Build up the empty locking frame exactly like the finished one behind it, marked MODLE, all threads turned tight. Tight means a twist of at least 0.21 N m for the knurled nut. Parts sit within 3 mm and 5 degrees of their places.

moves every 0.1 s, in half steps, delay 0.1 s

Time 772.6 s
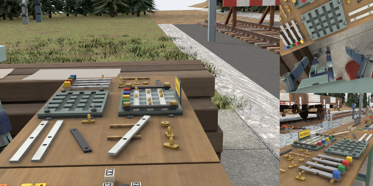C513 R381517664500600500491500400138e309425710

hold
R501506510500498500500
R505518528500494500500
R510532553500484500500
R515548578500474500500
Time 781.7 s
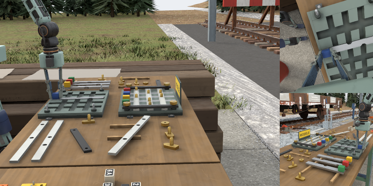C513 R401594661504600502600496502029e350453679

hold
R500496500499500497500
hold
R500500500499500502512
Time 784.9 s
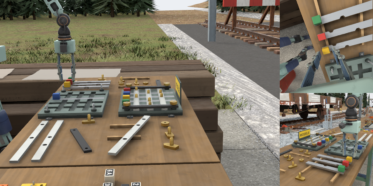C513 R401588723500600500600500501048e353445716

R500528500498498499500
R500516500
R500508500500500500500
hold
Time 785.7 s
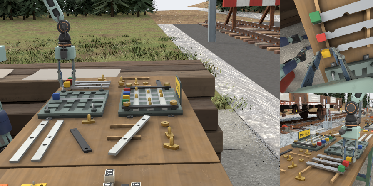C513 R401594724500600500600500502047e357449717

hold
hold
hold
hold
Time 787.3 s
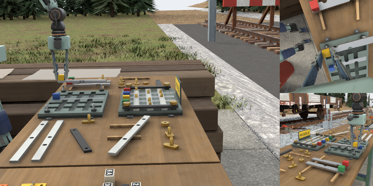C513 R401579691501600495600499502029e346441704

R498496394492500493500
R499496393492500493500
R500496395492500493500
R499498393492500493500
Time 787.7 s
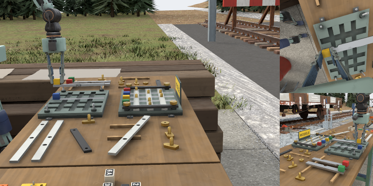C513 R401579668503599490600497502029e346443695

R498504399494500494500
R499518413496500495500
R499530434496500495500
R500534462
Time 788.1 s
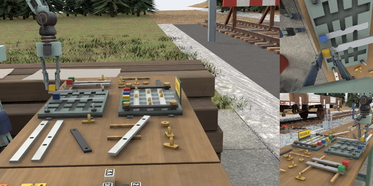C513 R401583648505599487600496502029e346447685

R500526491
R501512503
hold
hold
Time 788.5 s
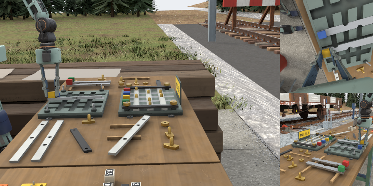C513 R401588644505599486600495502029e349451682

R499496502500500496500
hold
R502498501501500494500
R504502500501500494500
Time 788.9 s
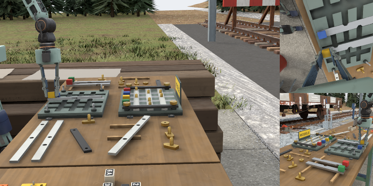C513 R401588645506599486600494502029e349451682

R502506501499500493500
R502506501499500493500
R502506501
R502504501
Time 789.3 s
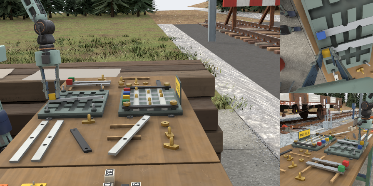C513 R401590645508599486600492502029e349452681

R502502501
R499500502500500496500
R494500503
R494502503504500497500e498502495
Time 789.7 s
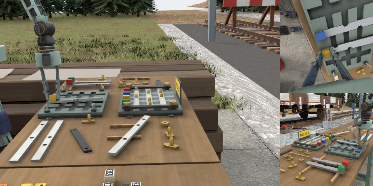C513 R401592645509599487600491502029e350452680

R496504500510500499500
R499506497517500498500
R499508497516500500500
R501506498515500501500
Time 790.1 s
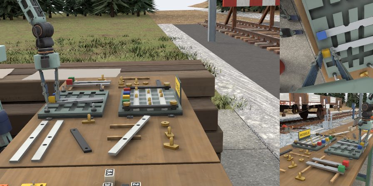C513 R401593644508600495600492502029e348454675

R500502500508500502500
R502500501504500502500
hold
hold
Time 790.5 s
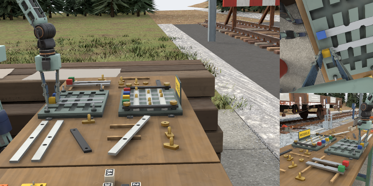C513 R401594643504600500600496501029e348458671

hold
R500496500499500497500
hold
hold
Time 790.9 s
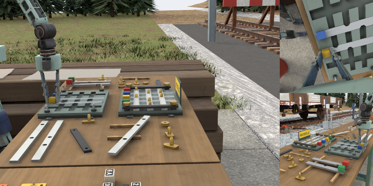C513 R401594644503600500600497502029e349458671

hold
R500500500501500498512
hold
hold
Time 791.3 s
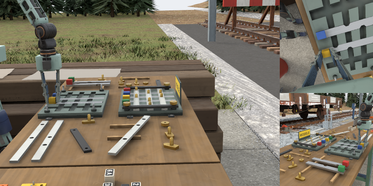C513 R401594644503600500600497502036e349458671

R498500499500500500500
R500494500
R502478501501500498500
R501462510501500498506
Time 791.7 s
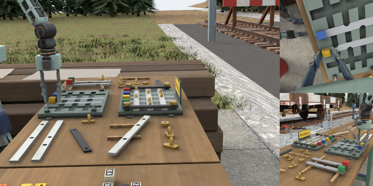C513 R401593644503600500600497502042e349458671

R498456529
R502460556
R503474588
R501486612
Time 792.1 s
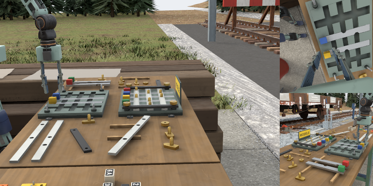C513 R401584652504600500600496502048e345451676

R501496621501500503500
R502500624
R502500622501500503500
R502498624
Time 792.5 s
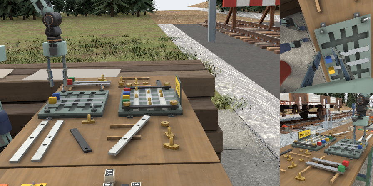C513 R401584678503600500600497502048e347445689

R501500625499500502500
R501500621
R502500624501500503500
R502500619e510500567
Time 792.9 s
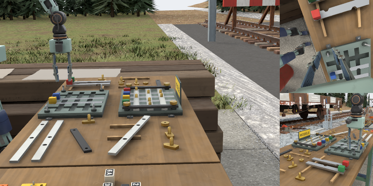C513 R401583705502600499600498502048e349443704

R502502619
R500502614
R499504595
R500506571
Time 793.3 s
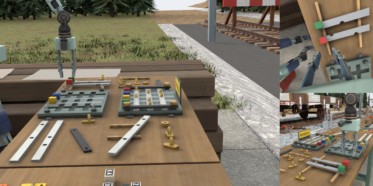C513 R401584730501600500600499502048e350443718

R502508547502500501500
R500508525
hold
R501500503500500500500
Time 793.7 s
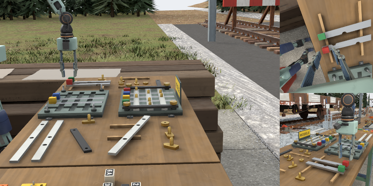C513 R401585739500600500600500502048e352445724

hold
hold
R498514499
R498528499
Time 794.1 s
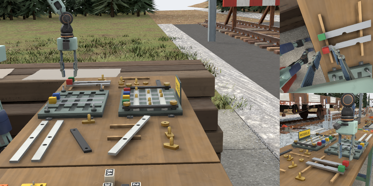C513 R401585739500600500600500502048e352445724

R498536499
R500536500
R500526500
R500516500
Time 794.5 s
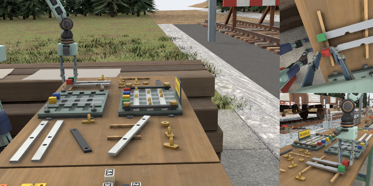C513 R401593739500600500600500501048e356449725

hold
R500502500
R500500500500500500472
hold
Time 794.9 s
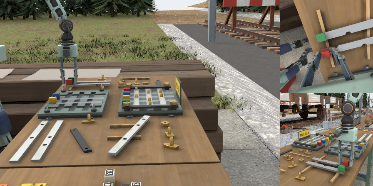C513 R401594739500600500600500501048e357450725

hold
hold
hold
hold
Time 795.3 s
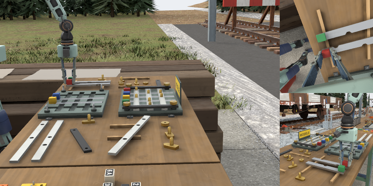C513 R401594739500600500600500501030e357450725

hold
hold
R500482500
R500460500
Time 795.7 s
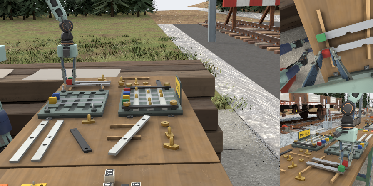C513 R400594739500600500600500501029e357450725

R502438492
R502428480
R500440450503500495500
R499464422506500494500
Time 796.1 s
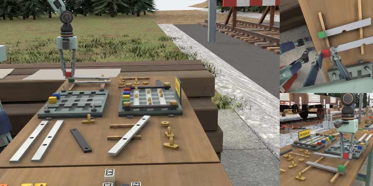C513 R401582736499600500600501502029e351444722

R499484402507502495500
R498492399507502495500
R497496401506502494500
R497496401507502492500
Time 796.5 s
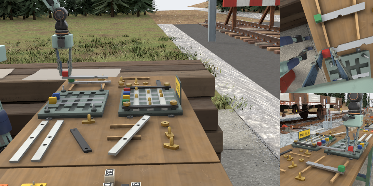C513 R400579715501600506600499502029e346440708

R499496402507502492500e486504442
R500498400506502494500
R499502402506500494500
R497508405506500494500
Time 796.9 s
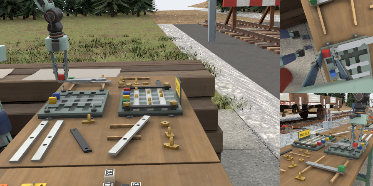C513 R400579694504599511600496501029e344441695

R497522417
R498534444501502494500
R499534472
R500524491
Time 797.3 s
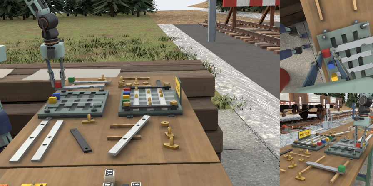C513 R400586678506599514600494500029e344446682

R500510500
hold
hold
R500496500
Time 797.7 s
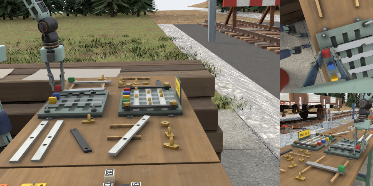C513 R400588678506599513600494500029e346449680

R500496500501498498500
R504494500502498496500
R508494498503498495500
R504498497503498495500
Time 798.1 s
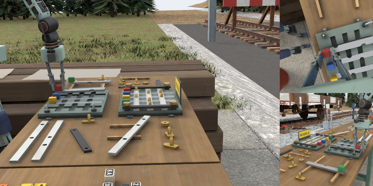C513 R401588678506599514600494501029e346449680

R500504500
R500508500
R500508500
R500506500
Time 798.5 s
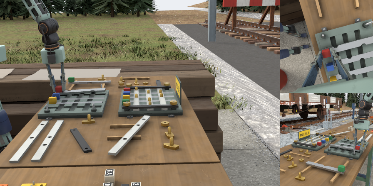C513 R401590678507599515600493502029e346450678

R498504499
hold
R497500496
R496500495499500497500
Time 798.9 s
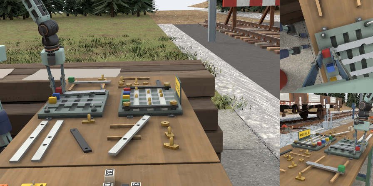C513 R401591677507599515600493502029e347451678

R496502500493500496500
R498502504486500497500
R500502504482500499500
R500504504483500502500
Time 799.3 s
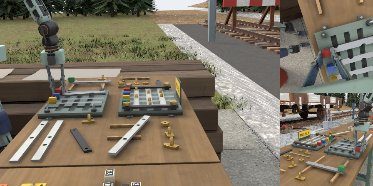C513 R400593678507599508600493502029e348450682

R503502504490498501500
R502500501497498501500
R503498499
hold
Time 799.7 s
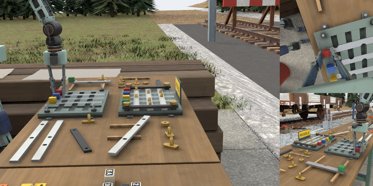C513 R400594679503600502600497502029e353450689

hold
hold
R500500500499500502512
hold
R500500500
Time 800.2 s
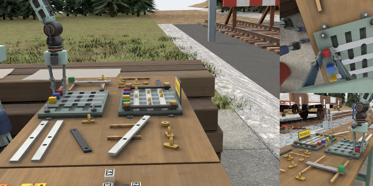C513 R401594679502600501600498502029e353451690

hold
hold
hold
hold
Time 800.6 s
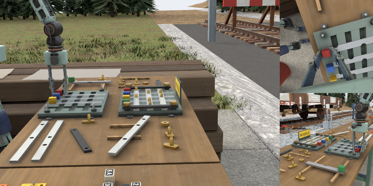C513 R401594678503600501600497502042e353451690

R500490500
R500476500
R499464502
R500456500
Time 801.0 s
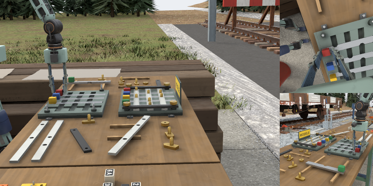C513 R401591678502600501600498502042e352449690

R500460500
R500472500
R500486500
hold
